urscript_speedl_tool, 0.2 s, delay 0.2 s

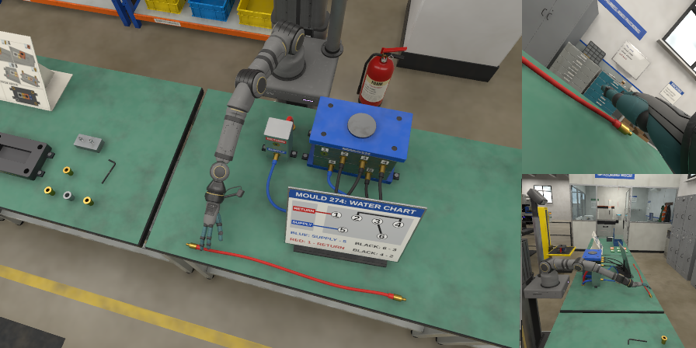R -241 1252 339, -2 87 -48, -35 -46 -82, 20, tips 57 74 73, 26 102 96, 5 111 101. Base. Camera 1268, -6 91 41, 100 7 0

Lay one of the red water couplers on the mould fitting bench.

speedl(in_tool([-0.002, -0.016, 0.021, 0.00, 0.00, 0.00]), a=5)
rq_move(209)
set_thumb([0.021, -0.016, 0.004])
set_index([0.010, 0.081, -0.025])
set_middle([0.000, 0.088, -0.029])
set_base([0.000, 0.000, 0.00])
